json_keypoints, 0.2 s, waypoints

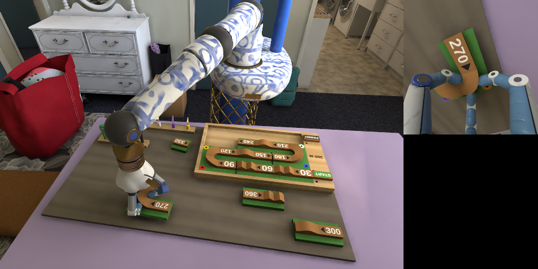R 646 -285 32, 0 0 -100, 51 -86 1, 28, tips 0 -24 132, 18 11 131, -18 11 131. Base. Camera 1018 -97 594, -76 -5 -65, -7 100 0
{"arm": {"points": [645.4, -284.1, 151.8, 633.5, -264.0, 31.7, 658.3, -305.3, 32.0], "thumb": [0.0, -24.0, 132.2], "index": [18.0, 11.5, 130.9], "middle": [-17.5, 11.5, 131.0]}, "base": [0.0, 0.0, 0.000]}

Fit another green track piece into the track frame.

{"arm": {"points": [629.0, -272.1, 187.5, 620.8, -258.4, 67.4, 637.9, -286.9, 67.6], "thumb": [0.0, -18.8, 129.0], "index": [16.0, 6.5, 128.9], "middle": [-16.2, 6.9, 129.5]}, "base": [-0.1, 0.3, 0.000]}
